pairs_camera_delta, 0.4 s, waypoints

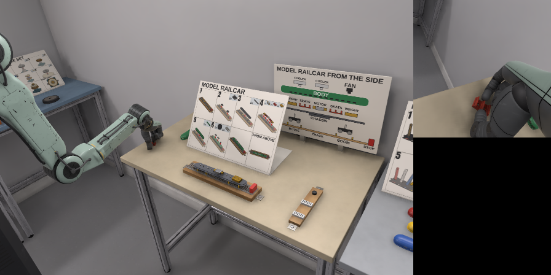R -253 36 1433, 11 84 53, 8 -54 84, 10, tips 22 35 129, 23 76 131, 8 52 90, -13 48 79. Base. Camera 723, -12 -86 -51

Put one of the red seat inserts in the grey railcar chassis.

position x=+0 y=+0 z=+0 grip=-4 thumb thumb_x=+0 thumb_y=+1 thumb_z=-1 index index_x=+0 index_y=-4 index_z=-1 middle middle_x=+0 middle_y=+0 middle_z=+0 ring ring_x=+0 ring_y=+0 ring_z=-1 | base forward=+0 left=+0 turn_left=+0.0
